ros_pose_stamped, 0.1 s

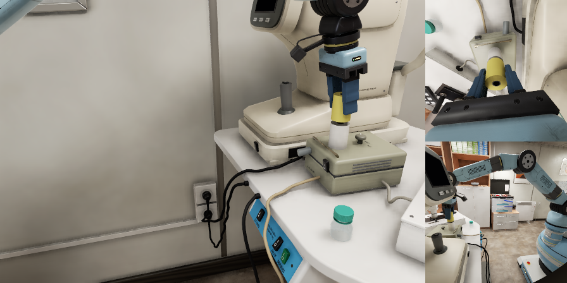R 1040 50 187, 17 0 -99, 0 100 0, 39. Camera 635 -515 393, 18 90 -40, 98 -22 -5
pose: {position: {x: 1.0404, y: 0.0499, z: 0.1869}, orientation: {x: -0.001, y: 0.996, z: 0.001, w: 0.085}}
gripper: {position: 0.0394}

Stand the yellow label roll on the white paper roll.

pose: {position: {x: 1.0403, y: 0.0503, z: 0.1800}, orientation: {x: -0.001, y: 0.996, z: 0.001, w: 0.085}}
gripper: {position: 0.0333}
